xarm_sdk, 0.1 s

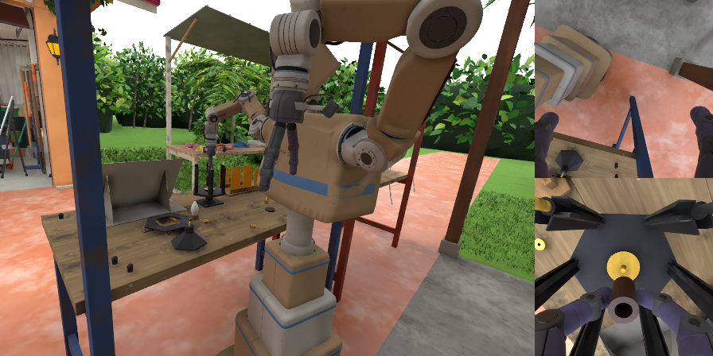R 115 -664 186, -1 -1 -100, 28 96 -1, 19, tips 0 -18 145, 0 17 146. L 315 284 410, 0 0 -100, 82 57 0, 126, tips 0 75 146, 0 -74 147. Base. Camera 584 658 515, -52 -82 -24, -85 52 9
right.set_servo_cartesian([115.3, -663.5, 186.0, -179.5, -0.3, 163.8])
right.set_gripper_position(125)
right.move_thumb(0.0, -18.0, 145.1)
right.move_index(0.0, 17.2, 145.9)
left.set_servo_cartesian([315.0, 283.9, 409.7, 179.9, 0.1, 125.0])
left.set_gripper_position(850)
left.move_thumb(0.0, 75.0, 146.2)
left.move_index(0.0, -74.0, 146.6)
base.move(0.0, 0.0, 0.0)

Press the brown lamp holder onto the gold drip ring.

right.set_servo_cartesian([115.2, -664.8, 181.7, -179.4, -0.2, 163.7])
right.set_gripper_position(25)
right.move_thumb(0.0, 12.5, 129.5)
right.move_index(0.0, -25.0, 119.9)
left.set_servo_cartesian([314.9, 283.6, 409.9, 180.0, 0.0, 125.0])
left.move_thumb(0.0, 75.0, 146.1)
base.move(-0.2, 0.0, 0.0)
